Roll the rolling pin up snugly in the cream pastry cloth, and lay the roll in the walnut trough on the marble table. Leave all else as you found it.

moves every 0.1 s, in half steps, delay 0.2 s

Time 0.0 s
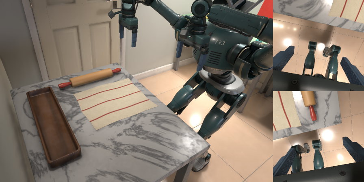C537 R491605495500600499445500583110e516563565 L556597430500600500445500583110e623555400

hold
B504500500
B514499500
B527497500
B540496500
B551496499
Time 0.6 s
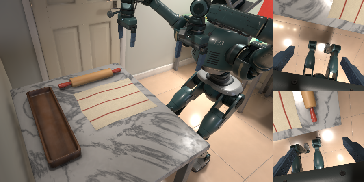C537 R489605493499600499445500583110e514563564 L553597429500600500445500583110e621555399

B558495499
B562494500
B563494500
B560495499
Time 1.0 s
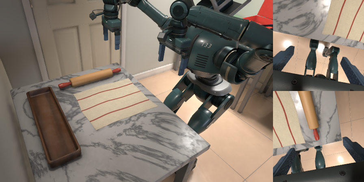C537 R469605483499600499445500584110e496563555 L533597418500600500445500583110e603555389

B554496499
B545496500
B534497500
B521498500
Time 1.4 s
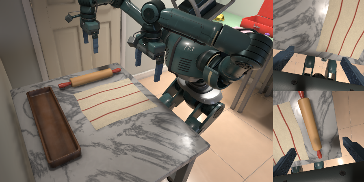C537 R446605471500600499445500584110e474563543 L511597406500600500445500583110e580555377

hold
hold
R503498503500500500462 L504500501500498500460 B500500500
R501504499 L507506498500484500460
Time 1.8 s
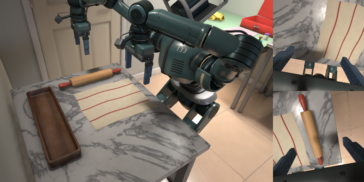C537 R440605467500600499445500584110e464563538 L504597403500600500445500583110e571555372

R501512496 L511512497500470500460
R508516497 L522518496500462500500
R513518498 L529522494500462500500
R511522494 L531526493500462500460e535500491
